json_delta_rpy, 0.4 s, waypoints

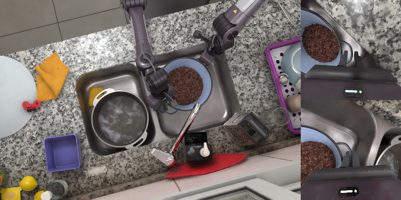R 693 -236 96, 48 3 -88, 43 -88 20, 8. L 529 -15 97, 3 -15 -99, -61 78 -13, 20. Camera 777 -325 1449, -10 3 -99, 25 97 1

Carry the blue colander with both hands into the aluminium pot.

{"right": {"position": {"x": -0.4, "y": -0.2, "z": -0.1}, "rotation": {"roll": -0.1, "pitch": 0.1, "yaw": 0.4}, "grip": 0.00}, "left": {"position": {"x": -0.3, "y": 0.1, "z": 0.4}, "grip": 0.00}}
